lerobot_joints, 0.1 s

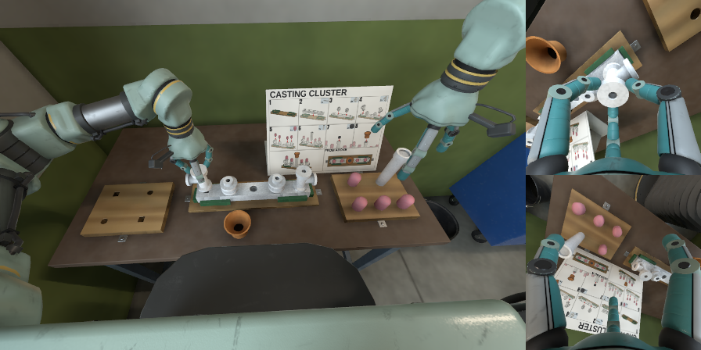R joints -24 134 20 117 -78 76 105, 400 -339 292, 0 0 -100, 0 100 0, 142, tips 0 -82 147, 71 41 147, -71 41 147. L joints 82 38 -81 110 -135 118 114, 466 166 158, 0 0 -100, 14 99 0, 42, tips 0 28 146, 26 -14 146, -25 -15 146. Torso joints 435. Base. Head -3 53. Camera 100 -4 612, 60 -3 -80, -5 -100 0
{"right_j1.pos": -24.3, "right_j2.pos": 133.9, "right_j3.pos": 19.9, "right_j4.pos": 117.0, "right_j5.pos": -78.3, "right_j6.pos": 75.6, "right_j7.pos": 105.4, "right_grip.pos": 100, "right_thumb_x.pos": 0.0, "right_thumb_y.pos": -81.8, "right_thumb_z.pos": 146.7, "right_index_x.pos": 70.7, "right_index_y.pos": 40.8, "right_index_z.pos": 146.7, "right_middle_x.pos": -70.7, "right_middle_y.pos": 40.8, "right_middle_z.pos": 146.7, "left_j1.pos": 81.6, "left_j2.pos": 38.2, "left_j3.pos": -80.9, "left_j4.pos": 110.0, "left_j5.pos": -134.9, "left_j6.pos": 117.9, "left_j7.pos": 113.5, "left_grip.pos": 29, "left_thumb_x.pos": 0.0, "left_thumb_y.pos": 28.3, "left_thumb_z.pos": 146.1, "left_index_x.pos": 25.7, "left_index_y.pos": -13.6, "left_index_z.pos": 146.1, "left_middle_x.pos": -24.9, "left_middle_y.pos": -14.9, "left_middle_z.pos": 146.2, "t1.pos": 435.3, "forward.pos": 0.0, "left.pos": 0.0, "turn_left.pos": 0.0, "pan.pos": -2.6, "tilt.pos": 52.9}

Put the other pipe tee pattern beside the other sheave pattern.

{"right_j1.pos": -24.3, "right_j2.pos": 133.9, "right_j3.pos": 19.9, "right_j4.pos": 117.0, "right_j5.pos": -78.3, "right_j6.pos": 75.6, "right_j7.pos": 105.4, "right_grip.pos": 100, "right_thumb_x.pos": 0.0, "right_thumb_y.pos": -81.8, "right_thumb_z.pos": 146.7, "right_index_x.pos": 70.7, "right_index_y.pos": 40.8, "right_index_z.pos": 146.8, "right_middle_x.pos": -70.7, "right_middle_y.pos": 40.8, "right_middle_z.pos": 146.8, "left_j1.pos": 81.6, "left_j2.pos": 38.4, "left_j3.pos": -80.9, "left_j4.pos": 110.2, "left_j5.pos": -134.8, "left_j6.pos": 117.9, "left_j7.pos": 113.5, "left_grip.pos": 19, "left_thumb_x.pos": 0.0, "left_thumb_y.pos": 24.3, "left_thumb_z.pos": 144.5, "left_index_x.pos": 20.8, "left_index_y.pos": -10.7, "left_index_z.pos": 144.4, "left_middle_x.pos": -20.3, "left_middle_y.pos": -12.1, "left_middle_z.pos": 144.9, "t1.pos": 435.3, "forward.pos": 0.0, "left.pos": 0.0, "turn_left.pos": 0.0, "pan.pos": -2.6, "tilt.pos": 52.9}
